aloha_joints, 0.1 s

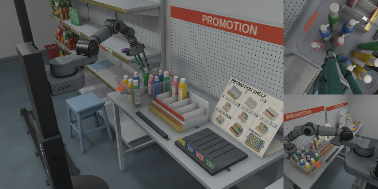R joints -1 -33 71 52 -44 65 46, 710 199 169, 27 -27 -93, -29 -94 19, 38. Torso joints 901. Base. Camera -271 -1465 944, 44 78 -45, 86 -51 -5
[-0.015, -0.572, 1.238, 0.908, -0.775, 1.138, 0.806, 0.30, 0.901, 0.000, 0.000, 0.000]

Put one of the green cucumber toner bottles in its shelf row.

[-0.009, -0.578, 1.210, 0.924, -0.776, 1.149, 0.797, 0.00, 0.902, 0.000, 0.000, 0.000]
